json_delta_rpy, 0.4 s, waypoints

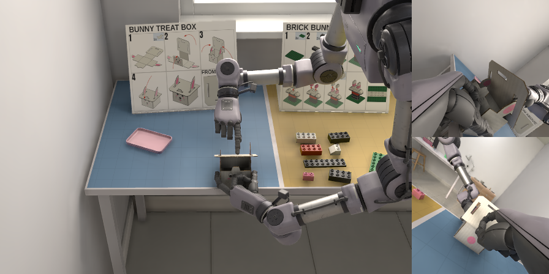R 349 -116 66, 0 28 -96, 1 96 28, 0, tips 33 78 95, 26 110 121, 5 40 64, -11 37 59, -27 36 54. L 327 -12 38, 1 -100 0, -100 -1 -7, 51, tips 11 -9 127, 20 -32 83, 5 -117 124, -11 -33 67, -26 -32 62. Base. Camera 418 1032 985, 1 -79 -61, -100 0 -1

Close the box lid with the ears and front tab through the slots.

{"right": {"position": {"x": 1.4, "y": 26.7, "z": 2.9}, "thumb": {"thumb_x": 0.6, "thumb_y": 0.2, "thumb_z": 0.6}, "index": {"index_x": -0.1, "index_y": 0.5, "index_z": 0.0}, "middle": {"middle_x": 0.0, "middle_y": -0.4, "middle_z": -0.1}, "ring": {"ring_x": -0.1, "ring_y": -0.6, "ring_z": 0.7}, "little": {"little_x": 0.1, "little_y": 0.0, "little_z": -0.1}}, "left": {"position": {"x": -0.2, "y": 0.3, "z": -0.1}, "rotation": {"roll": -0.2, "pitch": -0.2, "yaw": -0.1}, "grip": 0.48, "thumb": {"thumb_x": -2.6, "thumb_y": -3.2, "thumb_z": -0.5}, "index": {"index_x": 0.0, "index_y": 0.7, "index_z": -0.9}, "middle": {"middle_x": 0.0, "middle_y": 2.5, "middle_z": 1.1}, "ring": {"ring_x": 0.1, "ring_y": -0.2, "ring_z": 0.2}, "little": {"little_x": 0.5, "little_y": 0.1, "little_z": 0.4}}, "base": {"forward": 0.0, "left": 0.5, "turn_left": 0.0}}
